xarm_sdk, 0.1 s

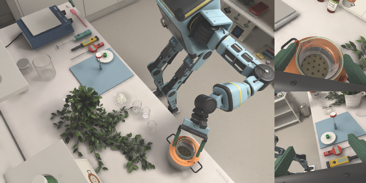R 534 -223 1157, -12 89 -44, 99 9 -8, 110. L 429 684 1007, 64 49 -59, 61 -79 0, 96. Camera 815 905 2022, -27 -47 -84, -89 45 4
right.set_servo_cartesian([534.5, -223.1, 1156.8, -169.4, -63.6, 86.0])
right.set_gripper_position(850)
left.set_servo_cartesian([429.2, 684.5, 1006.6, 179.7, -53.6, 37.8])
left.set_gripper_position(740)

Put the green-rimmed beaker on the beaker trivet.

right.set_servo_cartesian([534.4, -223.2, 1156.7, -169.4, -63.6, 85.9])
left.set_servo_cartesian([425.2, 679.9, 1018.6, 179.8, -53.6, 37.8])
